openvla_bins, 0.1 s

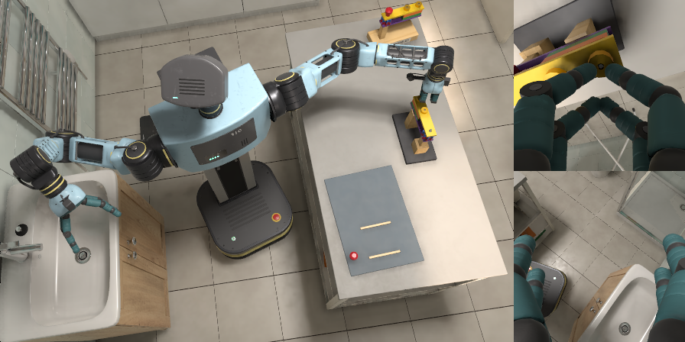R -417 147 1101, 49 74 46, -70 65 -30, 112, tips 19 -66 131, 19 66 131, -19 66 131, -19 -66 131. L 620 -269 1559, 15 38 91, 23 -91 34, 7, tips 19 13 131, 19 -10 132, -19 -5 131, -19 6 130. Base. Camera 2379, -7 -36 -93

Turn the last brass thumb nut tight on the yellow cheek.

128 128 128 128 128 128 255 128 128 128 128 128 128 128 128 128 128 128 128 128 128 128 128 128 129 0 128 128 128 128 128 128 128 128 128 128 128 128 128 128 128
